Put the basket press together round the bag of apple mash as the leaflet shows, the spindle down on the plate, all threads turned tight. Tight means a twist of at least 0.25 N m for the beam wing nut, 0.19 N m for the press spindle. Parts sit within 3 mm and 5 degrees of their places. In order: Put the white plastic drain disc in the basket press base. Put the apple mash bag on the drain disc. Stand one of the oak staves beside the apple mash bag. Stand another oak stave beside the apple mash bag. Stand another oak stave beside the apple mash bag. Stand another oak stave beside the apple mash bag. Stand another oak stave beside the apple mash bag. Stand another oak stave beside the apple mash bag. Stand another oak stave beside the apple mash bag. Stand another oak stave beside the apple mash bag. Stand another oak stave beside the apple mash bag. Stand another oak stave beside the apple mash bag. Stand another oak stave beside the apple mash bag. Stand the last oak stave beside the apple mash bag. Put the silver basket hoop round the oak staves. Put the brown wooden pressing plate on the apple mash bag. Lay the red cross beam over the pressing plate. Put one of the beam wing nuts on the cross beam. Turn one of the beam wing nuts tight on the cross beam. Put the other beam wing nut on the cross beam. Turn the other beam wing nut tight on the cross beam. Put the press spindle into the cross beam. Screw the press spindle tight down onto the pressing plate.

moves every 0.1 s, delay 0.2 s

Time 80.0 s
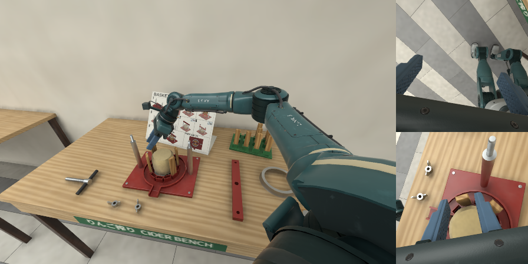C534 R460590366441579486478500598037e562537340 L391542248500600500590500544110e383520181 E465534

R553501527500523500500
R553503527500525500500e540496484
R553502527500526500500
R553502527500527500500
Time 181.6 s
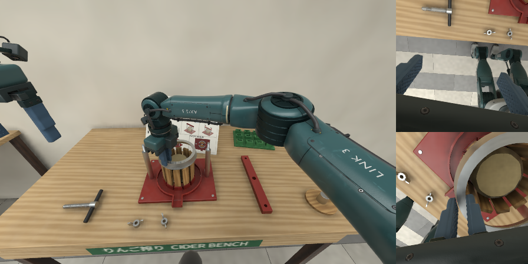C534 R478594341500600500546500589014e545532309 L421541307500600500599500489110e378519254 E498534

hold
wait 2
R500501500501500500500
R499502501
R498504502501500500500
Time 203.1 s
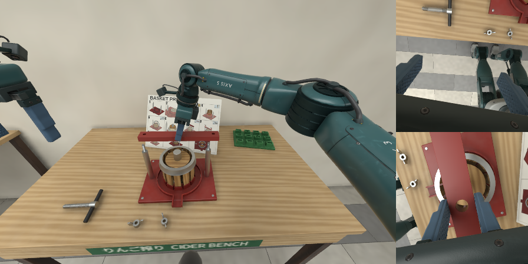C534 R486577356474597499497500600036e559528311 L421541307500600500599500489110e378519254 E498534

hold
hold
hold
R501500500500500501500
R500502501
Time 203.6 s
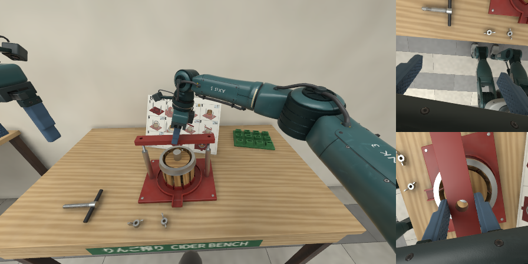C534 R485579356474597499496500600036e558529311 L421541307500600500599500489110e378519254 E498534

R500503501499500501500
R499503501
R500503500
R500504500
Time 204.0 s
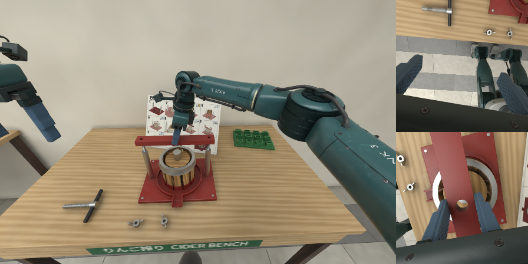C534 R485581357473596499496500600036e558531311 L421541307500600500599500489110e378519254 E498534

R500504500
R500504500
R500504499
R501504499
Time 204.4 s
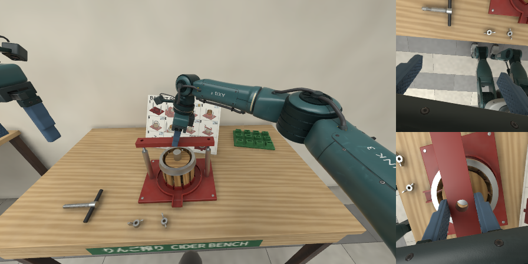C534 R484583357473596499496500600036e558532311 L421541307500600500599500489110e378519254 E498534

R501503500
R501503500
R500504500
R500504500
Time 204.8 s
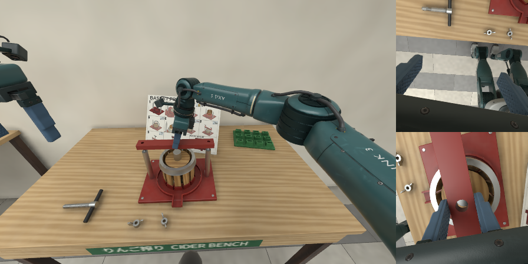C534 R485586357473596499496500600036e558533311 L421541307500600500599500489110e378519254 E498534

R500504500
R500504499
R500504499
R500503500
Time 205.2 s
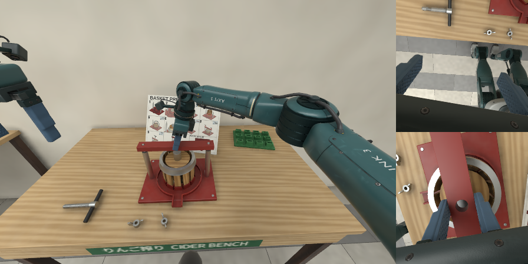C534 R485588357473596499496500600036e558534311 L421541307500600500599500489110e378519254 E498534

R500503500
R500503500
R500502500
R500501500
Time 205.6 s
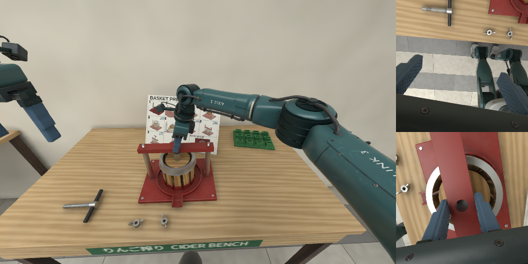C534 R485590357473596499496500600036e558535311 L421541307500600500599500489110e378519254 E498534

hold
hold
R500499500
hold
hold
hold
R500498500
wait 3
R500500500500500500518
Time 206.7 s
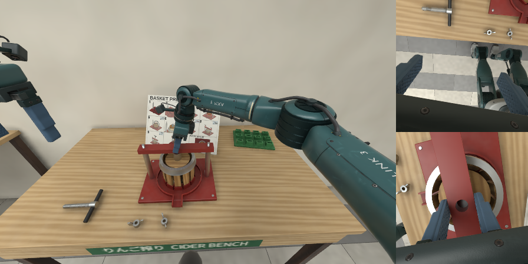C534 R485590357473596499496500600036e558535311 L421541307500600500599500489110e378519254 E498534

hold
hold
hold
R500498500
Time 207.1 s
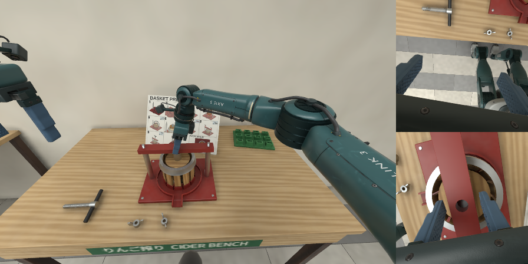C534 R484590357473596499496500600054e558535312 L421541307500600500599500489110e378519254 E498534

R500488499500499500500
R500479495500497500500
R498480482500489498500
R496487470500480496490
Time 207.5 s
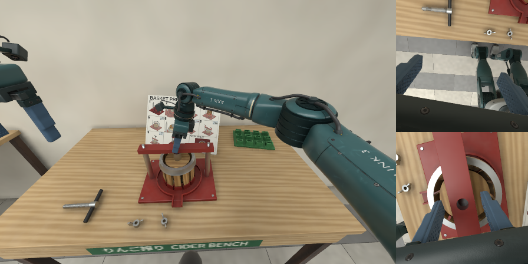C534 R484585356473596498494500600054e558533311 L421541307500600500599500489110e378519254 E498534

R494496464501473495500
R494503463502469495500
R495507465502468495500
R496508467503467495500
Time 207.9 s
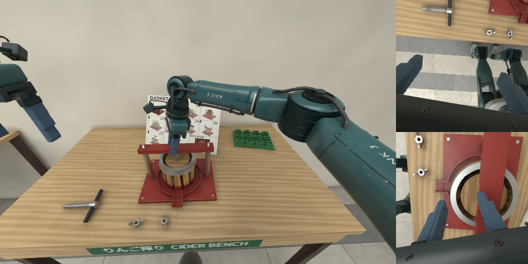C534 R482583340483598491453500588044e558531311 L421541307500600500599500489110e378519254 E498534

R496510468503467496500
R496511470503468497500
R496514471504468497500
R496518471505467497500
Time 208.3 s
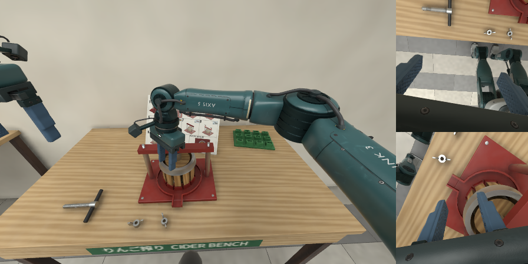C534 R480587328492599490420500560044e556531311 L421541307500600500599500489110e378519254 E498534

R495526470505467498500
R495534471505469498500
R495542475504474499500
R496548481503480500500
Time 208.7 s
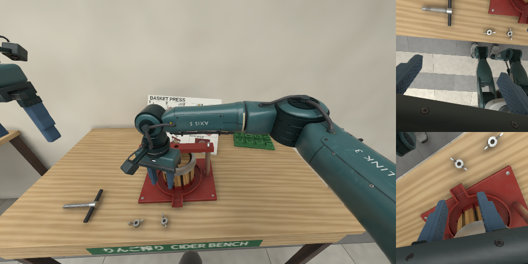C534 R478600314500600497401500511044e552535311 L421541307500600500599500489110e378519254 E498534

R497551487502487500500
R499549493501492500500e493523498
R499539498501496501500e494518498
R500526500
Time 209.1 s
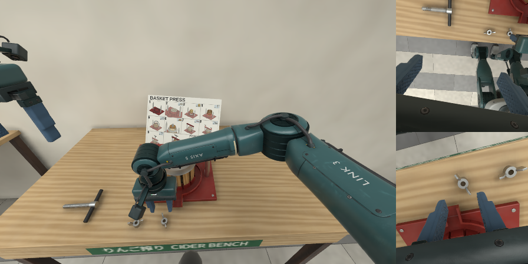C534 R477622309500600500400500493044e549546310 L421541307500600500599500489110e378520254 E498534

R500513500
R500503500500500500500
R500500500
hold
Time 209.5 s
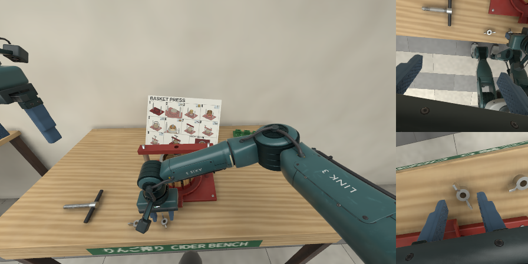C534 R477627309500600500400500492044e548549310 L421542307500600500599500489110e378519254 E498534

R500502501
R500509500500501500500
R500516500499502500500
R500518500
R500516500
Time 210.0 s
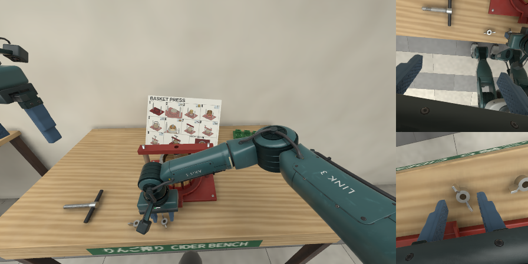C534 R477631309500600500400500494044e548552310 L421541307500600500599500489110e378519254 E498534

R500510499
hold
hold
R500500500500500500464
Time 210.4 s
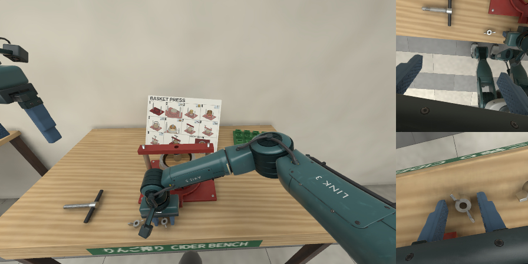C534 R477635309500600499400500494044e547554309 L421541307500600500599500489110e378519254 E498534

hold
hold
hold
hold
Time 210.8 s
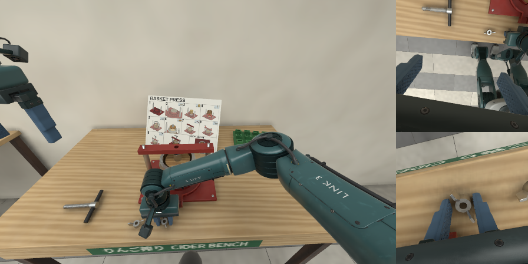C534 R477635309500600499400500494020e547554309 L421541307500600500599500489110e378519254 E498534

hold
R500496500
R500484501
R501470502
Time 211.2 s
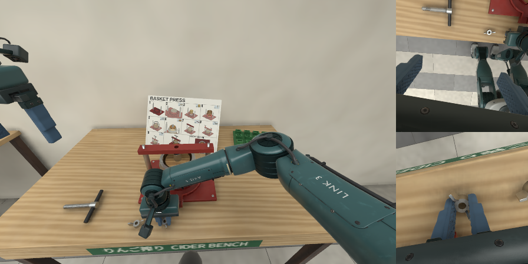C534 R477635309500600499400500494020e547554309 L421541307500600500599500489110e378519254 E498534

R505457506
R510450512500499499500
R515450518
R519454524500498500500
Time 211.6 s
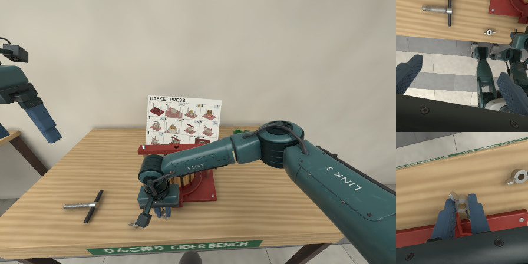C534 R480615313500600500400500493020e551544311 L421541307500600500599500489110e378519254 E498534

R524460529500498500500
R527464533500498500500
R529468536500498500500
R530471538500497500500
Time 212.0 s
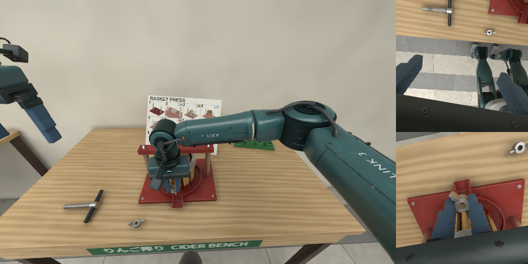C534 R489600324500600500400500490020e562535312 L421541307500600500599500489110e378519254 E498534

R530473538500497499500
R530472538501497499500
R530473539501497500500
R531475539
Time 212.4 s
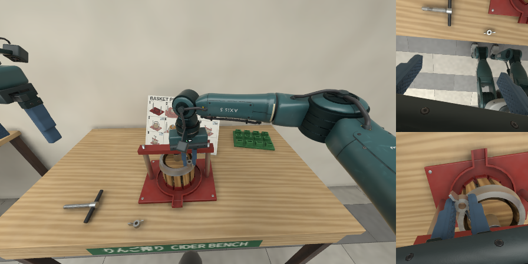C534 R504586342500600500401500485020e571530311 L421541307500600500599500489110e378519254 E498534

R529480536500498500500
R524486531
R515498520
R507509509
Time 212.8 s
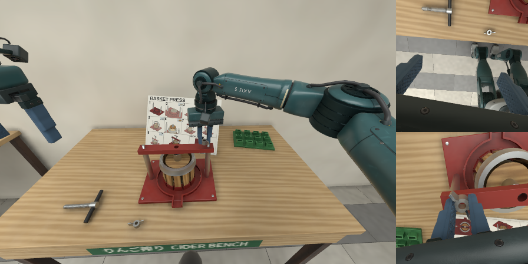C534 R514578356499600500401499483020e574527310 L421541307500600500599500489110e378519254 E498534

hold
R500503500
hold
hold
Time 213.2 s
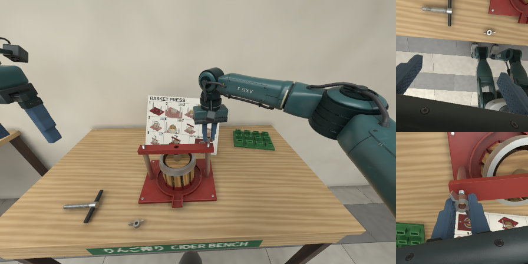C534 R516581358500600500401500483020e574529310 L421541307500600500599500489110e378519254 E498534

hold
R500502500
R500504499
R501506499
R501506499
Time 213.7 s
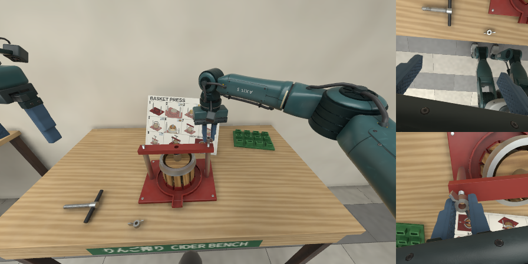C534 R516582358500600500401500483020e574529310 L421541307500600500599500489110e378519254 E498534

R500505500
R500505500
R500505500
R500505500
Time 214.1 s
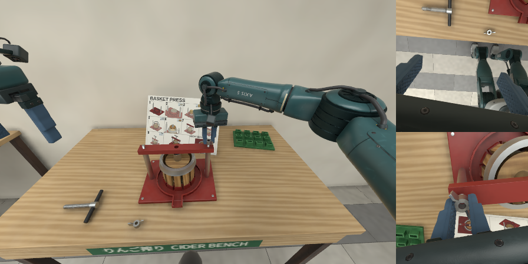C534 R516584357500600500401500483020e574530310 L421541307500600500599500489110e378519254 E498534

R500505500
R500505500
R499506500
R499508500
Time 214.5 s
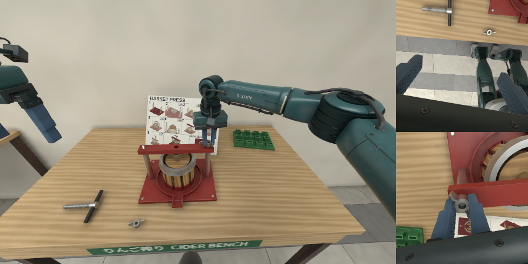C534 R516586358500600500401500483020e575531310 L421541307500600500599500489110e378519254 E498534

R500500500
hold
hold
hold
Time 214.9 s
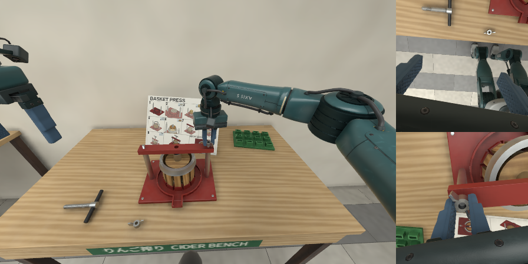C534 R516586357500600500401500483020e575531310 L421542307500600500599500489110e378519254 E498534

hold
hold
R499500500500518500500
R499500500500537500500
R499500500500544500500
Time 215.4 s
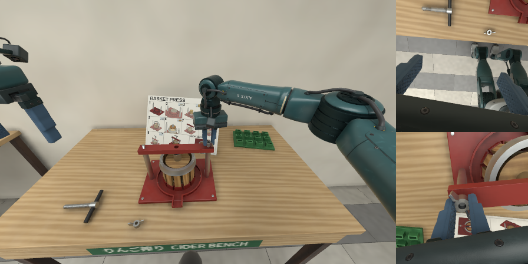C534 R516586358500600500400500493020e575531310 L421541307500600500599500489110e378519254 E498534

R500500500500545500500
R500500500500545501500
R500500500500545501500
R500500499500545500500
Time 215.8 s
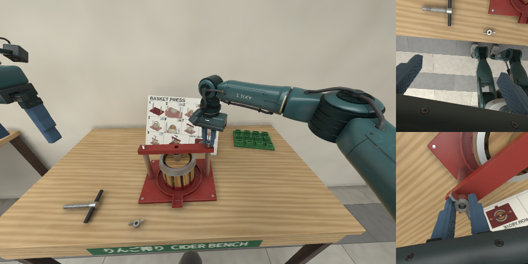C534 R516586358500600500417500556020e574531310 L421541307500600500599500489110e378519254 E498534

R500500499500545500500
R500500499500545501500
R501500499500542500500
R501500499500526500500
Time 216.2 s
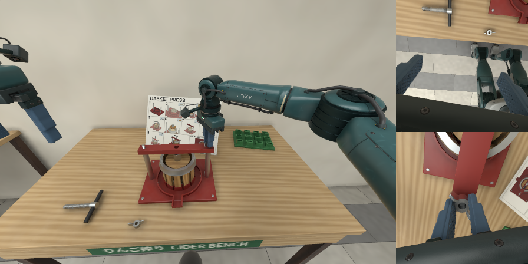C534 R516586358500600501478499598020e574530310 L421542307500600500599500489110e378519254 E498534

hold
hold
R501500499500500500500
hold
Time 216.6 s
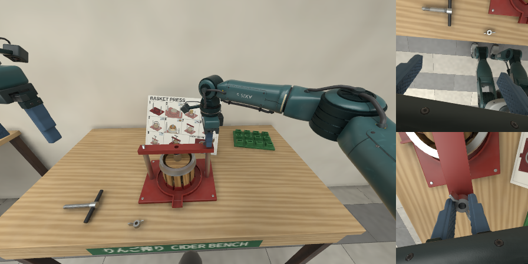C534 R516586358500600501494499600020e574530310 L421542307500600500599500489110e378519254 E498534

R500500500
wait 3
R500500499500500500512
hold
hold
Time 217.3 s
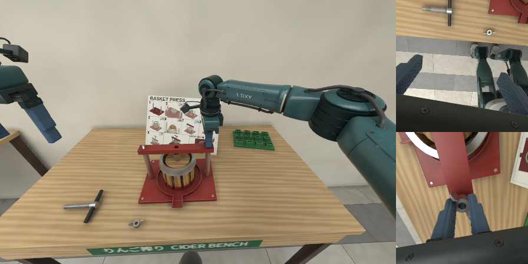C534 R516586358500600501494499600028e574530310 L421541307500600500599500489110e378519254 E498534

hold
R500499501
R501495500
R501490499
R501486499
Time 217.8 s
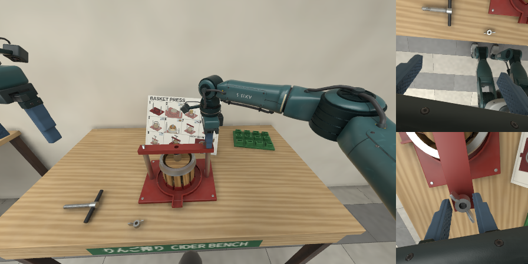C534 R516585358500600501494499600032e574529310 L421541307500600500599500489110e378519254 E498534

R500485499500500500468
R506489496499501500500
R514496491499502500500
R512503487500503500500
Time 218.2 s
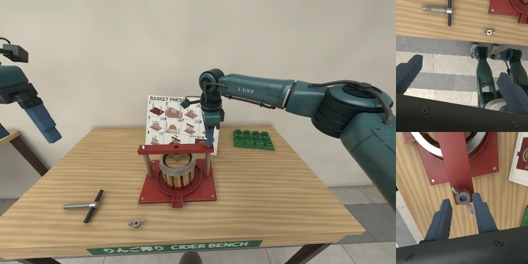C534 R517580357500600501494499600022e575527309 L421541307500600500599500489110e378519254 E498534

R503506486500504500500
R491507489
R483507493500502500500
R480505499500502500500
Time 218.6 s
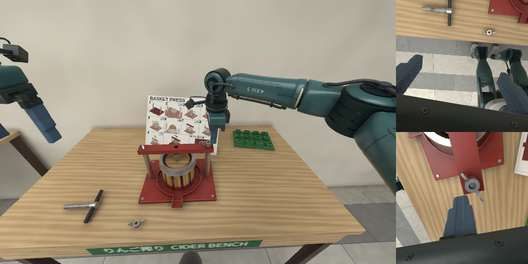C534 R519581352500600500499500600000e580527309 L421541307500600500599500489110e378519254 E498534

R480502507499503500500
R484500514499503500500
R490500519500502500500
R498500522501502500500
